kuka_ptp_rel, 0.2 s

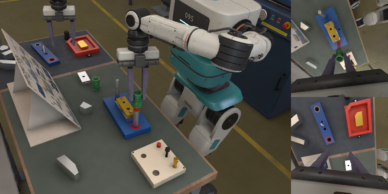R joints 116 54 -122 79 -73 83 129, 519 -400 978, 0 0 -100, -94 34 0, 78. L joints 112 26 -100 103 -78 96 -35, 436 130 1024, 7 20 -98, -95 33 0, 31. Torso joints 365. Base. Camera 830 757 1634, -43 -64 -64, -85 52 7

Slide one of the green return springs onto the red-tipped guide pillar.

L: PTP_REL {A1 -0.56, A2 0.05, A3 -0.33, A4 0.33, A5 -0.60, A6 -0.52, A7 0.28}
L: GRIP(21.1)
